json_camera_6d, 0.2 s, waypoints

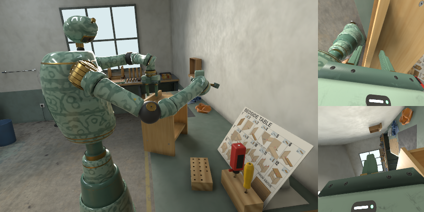R 229 -163 1030, 16 -32 93, 6 95 32, 0. L -43 -76 1146, 7 95 32, 91 7 -40, 50. Base. Camera 1443, -7 -94 -32
{"right": {"position": [0.229, -0.163, 1.030], "rotation": [0.985, -0.007, -0.173, 0.063, 0.947, 0.316], "gripper": 0.000}, "left": {"position": [-0.043, -0.076, 1.146], "rotation": [0.401, -0.319, 0.859, 0.914, 0.066, -0.401], "gripper": 0.050}, "base": [0.000, 0.000, 0.000]}

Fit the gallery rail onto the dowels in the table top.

{"right": {"position": [0.229, -0.163, 1.030], "rotation": [0.985, -0.009, -0.174, 0.064, 0.947, 0.316], "gripper": 0.000}, "left": {"position": [-0.045, -0.099, 1.138], "rotation": [0.400, -0.319, 0.859, 0.914, 0.067, -0.401], "gripper": 0.050}, "base": [0.000, 0.000, 0.000]}
